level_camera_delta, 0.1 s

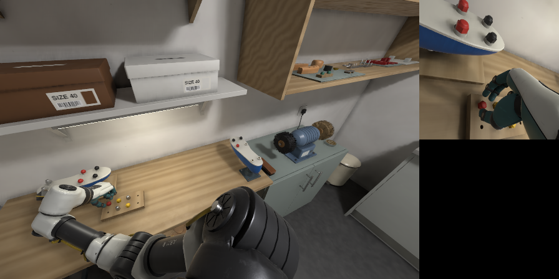R -451 606 360, 1 100 1, 7 -1 100, 22, tips 15 28 125, 24 65 125, 7 65 125, -10 40 66, -22 39 59. Base. Camera 1535, 0 59 80, 100 -1 0

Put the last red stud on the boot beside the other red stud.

R500512499500500500501t500500500i500501500m500500500r500500500l500501499 B500500500
